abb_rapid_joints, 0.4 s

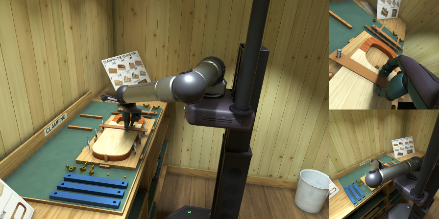R joints -77 85 -70 115 56 50 74, 418 23 77, 4 -2 -100, -2 -100 2, 35, tips 15 21 125, 24 70 126, 6 71 125, -10 40 66, -22 39 59. Torso joints 840. Base. Camera 125 1067 647, 11 -91 -41, -99 -14 5
MoveAbsJ [-77.0,85.1,-69.6,115.1,56.1,49.9,74.0], vmax, fine, tool0;
g_MoveTo 35.1;
Set_thumb [15.3,20.6,124.6];
Set_index [23.8,70.3,125.5];
Set_middle [6.1,71.0,125.4];
Set_ring [-9.9,39.7,65.6];
Set_little [-21.5,38.8,59.5];
Set_torso [839.7];
Set_base [0.0,0.0,0.0];

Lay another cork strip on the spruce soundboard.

MoveAbsJ [-65.6,81.8,-70.7,118.6,58.6,42.3,59.3], vmax, fine, tool0;
g_MoveTo 32.8;
Set_thumb [15.3,22.6,124.6];
Set_index [23.8,71.3,125.5];
Set_middle [6.1,70.4,124.8];
Set_ring [-9.9,39.7,66.6];
Set_little [-21.4,38.8,59.6];
Set_torso [838.8];
